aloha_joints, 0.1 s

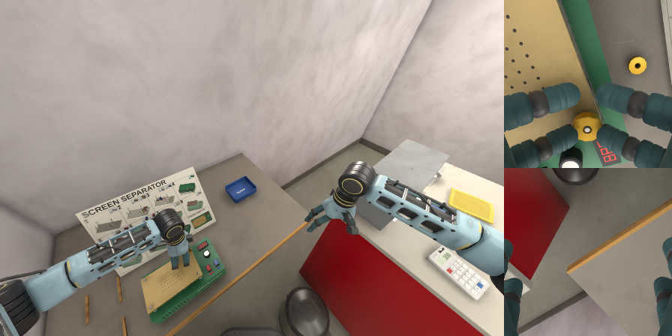R joints 47 61 -56 116 70 -94 -42, 417 -257 255, 0 0 -100, 0 100 0, 112, tips 19 -66 131, 19 66 131, -19 66 131, -19 -66 131. L joints 25 53 -56 106 47 -83 -117, 378 262 101, -2 9 -100, 96 29 0, 9, tips 18 13 109, 19 -13 109, -19 -15 110, -19 14 110. Torso joints 921. Base. Head 0 43. Camera 134 0 777, 73 0 -68, 0 -100 0
[0.433, 0.919, -0.980, 1.856, 0.825, -1.453, -2.036, 0.08, 0.018, 0.013, 0.109, 0.019, -0.013, 0.109, -0.019, -0.015, 0.110, -0.019, 0.014, 0.110, 0.815, 1.065, -0.974, 2.019, 1.224, -1.636, -0.738, 1.00, 0.019, -0.066, 0.131, 0.019, 0.066, 0.131, -0.019, 0.066, 0.131, -0.019, -0.066, 0.131, 0.921, 0.000, 0.000, 0.000, 0.000, 0.751]

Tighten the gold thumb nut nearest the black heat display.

[0.499, 0.935, -1.069, 1.846, 0.815, -1.397, -2.475, 0.09, 0.018, 0.013, 0.109, 0.019, -0.013, 0.109, -0.019, -0.007, 0.106, -0.019, 0.005, 0.106, 0.816, 1.063, -0.974, 2.018, 1.224, -1.638, -0.737, 1.00, 0.019, -0.066, 0.131, 0.019, 0.066, 0.131, -0.019, 0.066, 0.131, -0.019, -0.066, 0.131, 0.921, 0.000, 0.000, 0.000, -0.001, 0.751]
